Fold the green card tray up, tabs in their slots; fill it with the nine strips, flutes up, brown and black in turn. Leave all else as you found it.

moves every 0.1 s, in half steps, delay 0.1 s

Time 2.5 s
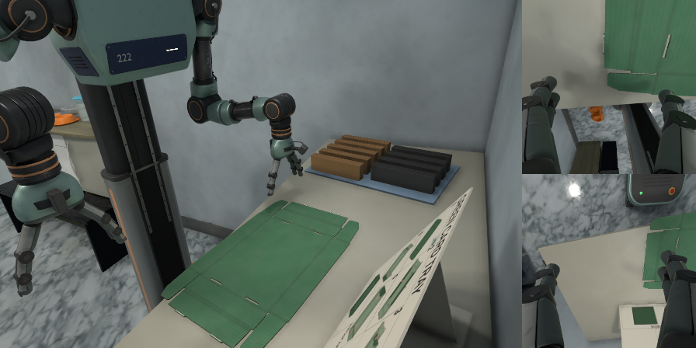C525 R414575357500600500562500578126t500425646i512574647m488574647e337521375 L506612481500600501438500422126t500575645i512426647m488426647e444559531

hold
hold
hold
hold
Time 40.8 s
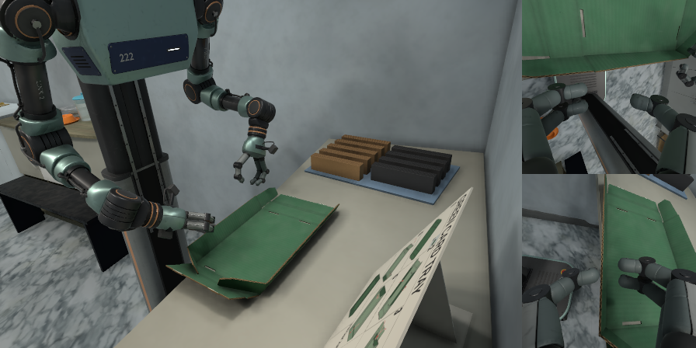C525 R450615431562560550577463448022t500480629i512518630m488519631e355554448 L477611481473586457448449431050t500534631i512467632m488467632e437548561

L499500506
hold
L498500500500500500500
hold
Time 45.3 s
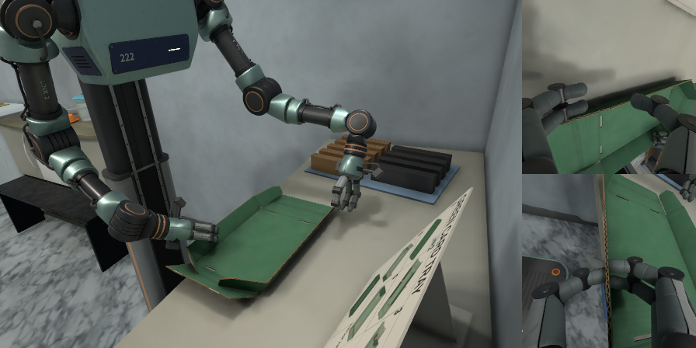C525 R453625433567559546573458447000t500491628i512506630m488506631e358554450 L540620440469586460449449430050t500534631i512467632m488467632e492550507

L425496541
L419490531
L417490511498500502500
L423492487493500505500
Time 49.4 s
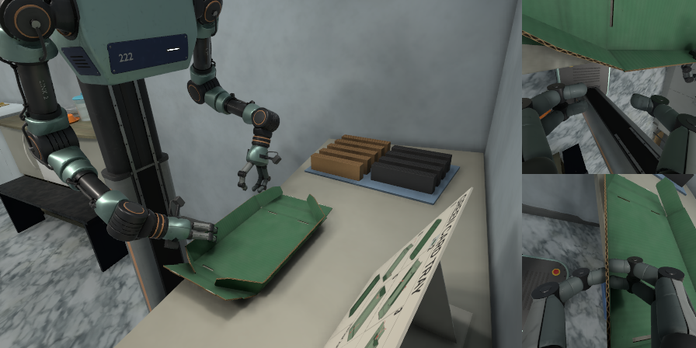C525 R452625433567558546573457447000t500491629i512506630m488506630e358554450 L480621483471587459448450431050t500534631i512467632m488467632e443551557

L551492436500500502500
L531490433498500502500
L512490427495500503500
L490492433493500505500
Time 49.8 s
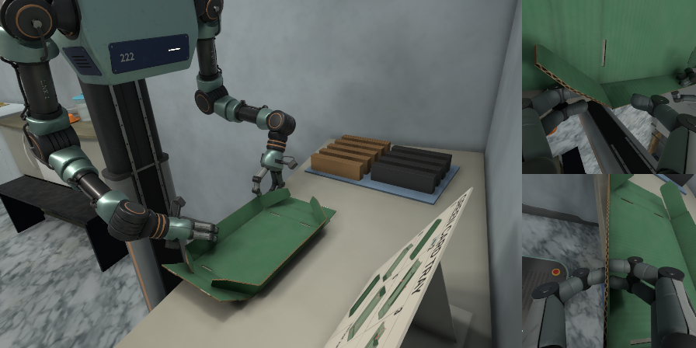C525 R453625433567559546573458447000t500491629i512506630m488506630e358554450 L489620472470586459449449431050t500534631i512467632m488467632e447556546

L478492443491500506500
L482496468493500505500
L496496489
L533488510503500496500
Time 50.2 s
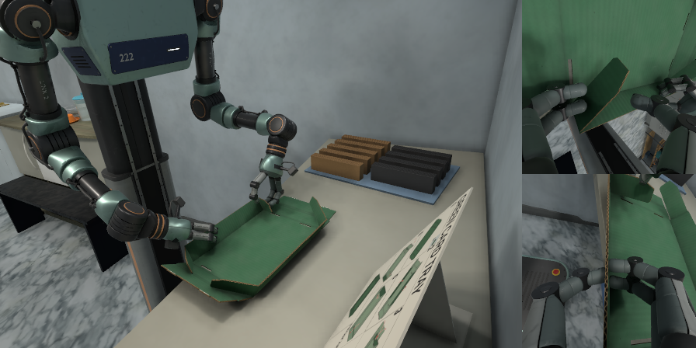C525 R453625433567558546573458447000t500491629i512506630m488506630e358554450 L486619460466582455451443434051t500534631i512467632m488466632e445559536

L565480524507500493500
L580478540508498489500
L577484555505494487500
L574488559497490483500
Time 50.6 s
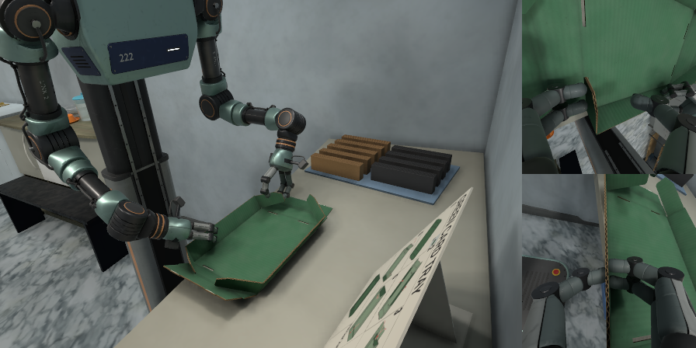C525 R453625433567558546573458447000t500491629i512506630m488506630e358554450 L499615466471586458449449431050t500534631i512467632m488467632e457558543

L574494559494490480500
L567512555493492484500
L555530551494494489500
L532526533497496493500
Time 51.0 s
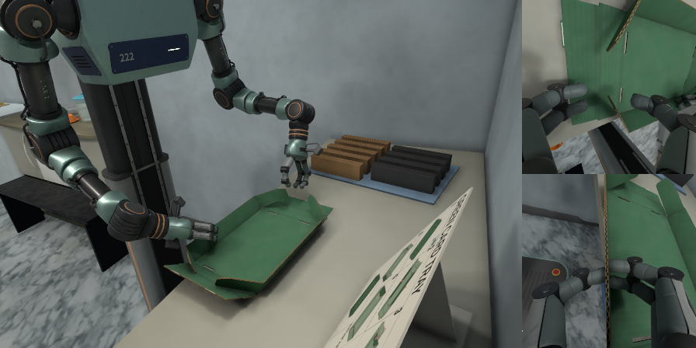C525 R453625433567558546573458447000t500491629i512506630m488506630e358554450 L515617478484587453447452430050t500534631i512467632m488467632e466551558

L510508510
L500500500
hold
R498496500 L498500500
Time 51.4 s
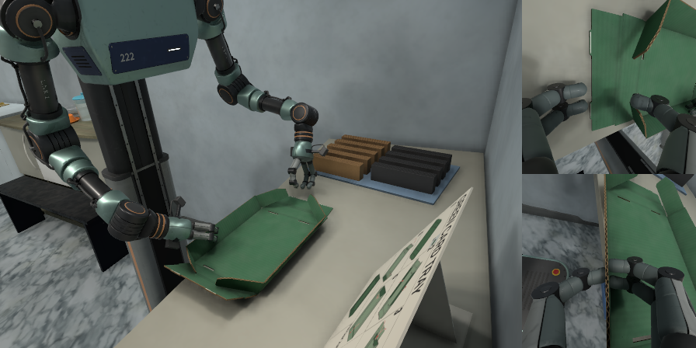C525 R453625433567559546573458447000t500491629i512506630m488506630e358554450 L518619480486587452447453429050t500534631i512467632m488467632e467551558

R500480500 L498512502
R500464500 L498524502500498500500
R502458498 L496532499
R503464496 L493532495
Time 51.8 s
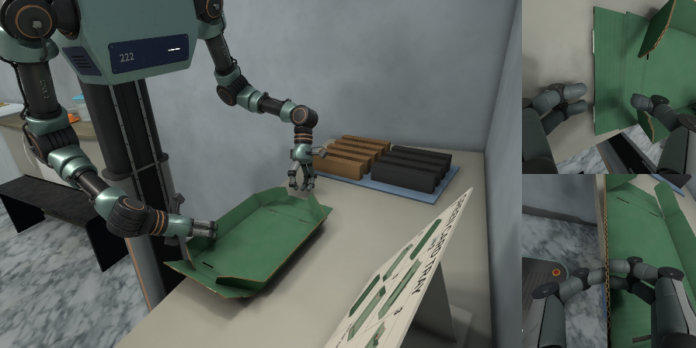C525 R453620433567559546573458447000t500491629i512506630m488506630e357553452 L518623480486587452448453429050t500534631i512467632m488467632e466552556

R500480498 L485520483
L479508474
R498502500 L474500467
R498510500 L470498464
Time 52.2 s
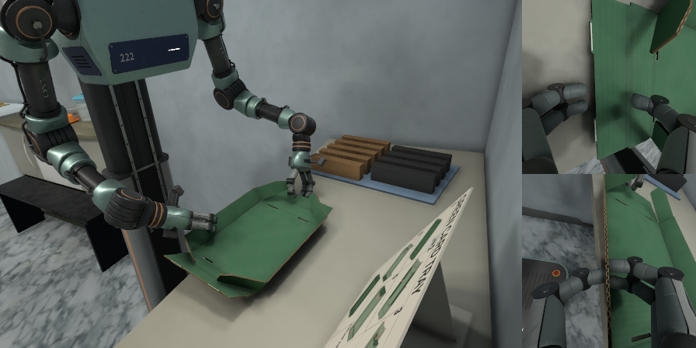C525 R453617433567559546574458447000t500491629i512506630m488506630e356553452 L515626477486587452448453429050t500534631i512467632m488467632e462555551

R496522501 L477490471498500502500
R495532503 L487480483495500503500
R498534502505500507500 L488462486495500503500
R502530498508500512500 L483450481
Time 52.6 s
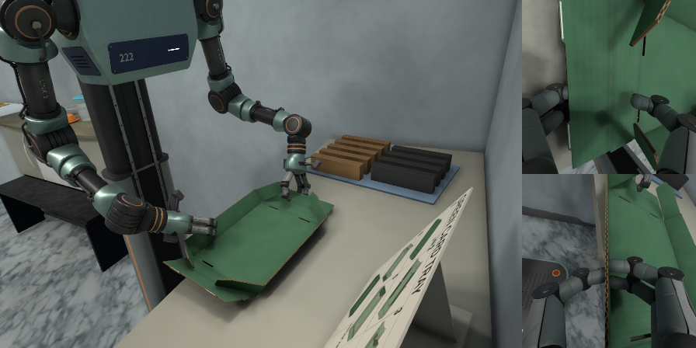C525 R453621433567558546573458447000t500491629i512506630m488506630e357553451 L511625472486586451448451430051t500534631i512466632m488467632e459556549

R502518498 L477448471i500502500
R498508500501500504500 L474454465
L471460460i500501500
L471468460m500503500
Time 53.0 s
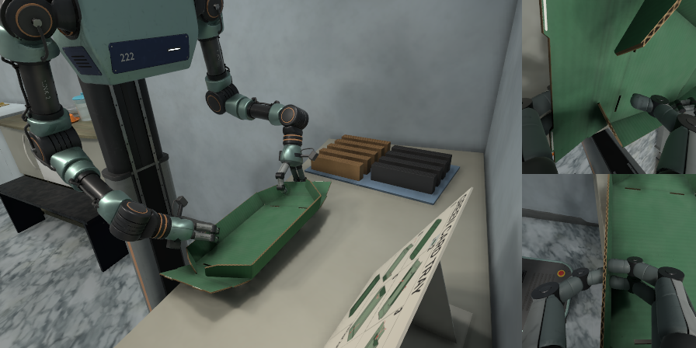C525 R453624433564560548575463445000t500490629i512506630m488507630e359555449 L506614466485585450449450430051t500534631i512467632m488464632e455557546

Ri500491495m500490494 L471476462m500505499
L472484464m500509499
L478492476m500511499
L492496490m500510499
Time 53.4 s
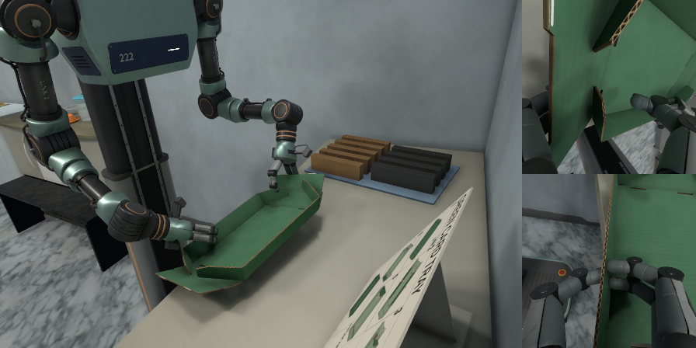C525 R453625433564560548575463445000t500489629i512505629m488506629e359555449 L502610459485586450448451430053t500534631i512466632m488462632e449559539

L506498513m500509499
L519496530m500508499
L530498544
L537500550
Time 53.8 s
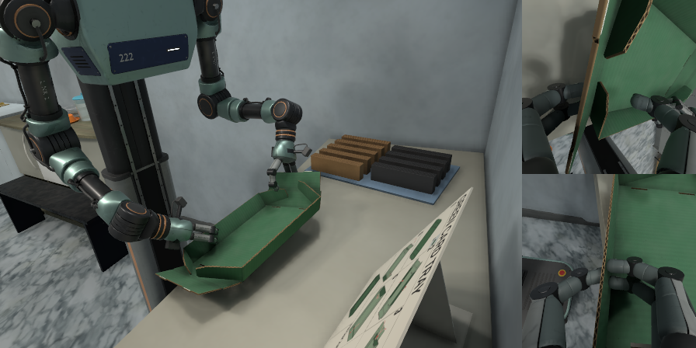C525 R453625433564560548575463445000t500489629i512505629m488506630e359555449 L504609462485585450449450430049t500534631i512467632m488469632e454557545

L535510549509500494500
L533520543519500485500m500505498
R496500499497498495500 L529530530521500486500i500500499m500498498
R494498501492498490500t500508495i500493496m500493496 L532536514518500489500t500499500i500500499m500502499
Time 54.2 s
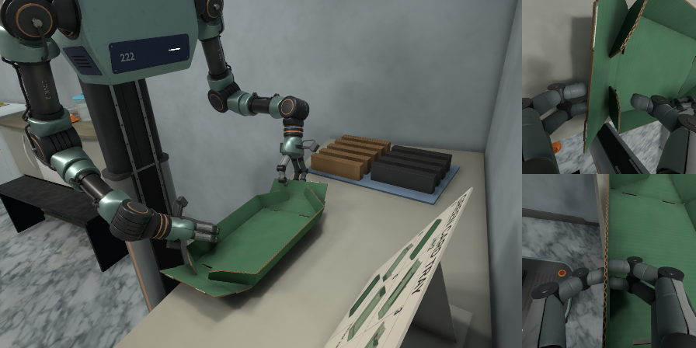C525 R453625433564560548575463445000t500491629i512506630m488506630e359555449 L511613472490590457446459426047t500534631i512467632m488473631e459556550

R494498501494500491500t500503499i500498499m500498499 L537532499515502495500t500498499i500502499m500496499
R497492504t500499500i500501500m500501500 L537526489513502498500m500497500
R488466510t500497500i500502500m500502500 L523514488
R479442514502500502500t500500499i500500499m500500499 L507504495502500498500
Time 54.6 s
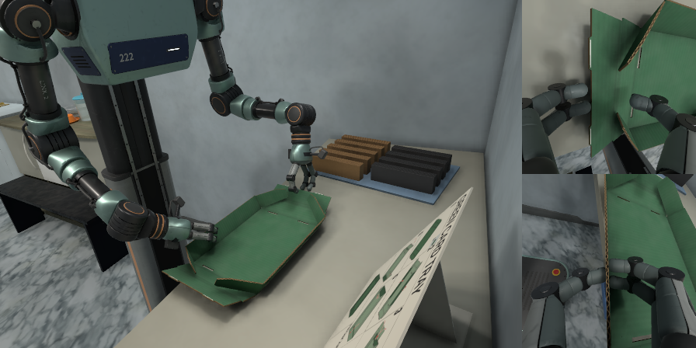C525 R452624433567558546573458447000t500489629i512507631m488507630e357553451 L519619472492594467444468423046t500533630i512469631m488470630e463558542

R479444502506510509500t500499499i500500499m500501499
R489464484513520517500t500496500i500503499m500504500
R497474471516524521500t500486501i500513500m500514501
R500476467518526524500t500495501i500507501m500506501
